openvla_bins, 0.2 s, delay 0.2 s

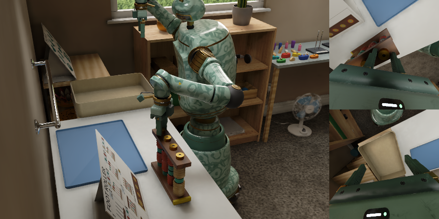R -123 -412 1876, -2 88 47, 16 47 -87, 110. L -11 80 1412, -1 88 47, 40 -43 81, 39. Base. Camera 933, 1 -88 -47

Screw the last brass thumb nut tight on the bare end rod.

128 128 128 128 128 128 255 128 120 124 128 128 128 90 128 128 128
